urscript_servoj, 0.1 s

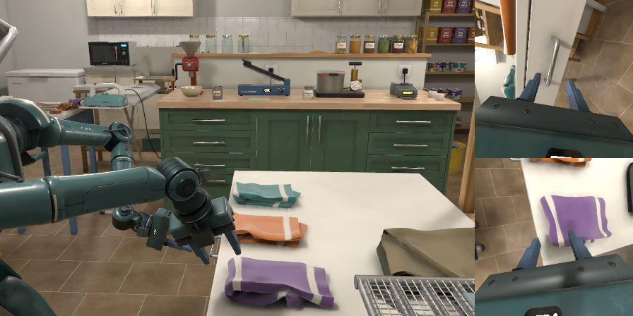R joints 98 35 -100 74 -73 58 -59, 625 -136 897, 31 40 -86, 94 1 34, 55. L joints 71 54 -121 115 -27 -67 30, 506 239 731, 95 -1 -32, -32 1 -95, 50. Torso joints 278. Base. Camera 696 -895 1312, -5 96 -28, 100 5 0
servoj([1.7167, 0.6076, -1.7413, 1.2890, -1.2805, 1.0074, -1.0317]) # right
rq_move(127) # right
servoj([1.2320, 0.9396, -2.1076, 2.0002, -0.4768, -1.1749, 0.5274]) # left
rq_move(140) # left
set_torso([0.278])
set_base([0.000, 0.000, 0.0000])

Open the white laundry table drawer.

servoj([1.7171, 0.6080, -1.7415, 1.2901, -1.2807, 1.0073, -1.0311]) # right
servoj([1.2337, 0.9039, -2.0833, 1.9247, -0.4529, -1.1277, 0.5340]) # left
rq_move(153) # left
set_base([0.000, 0.000, -0.0001])
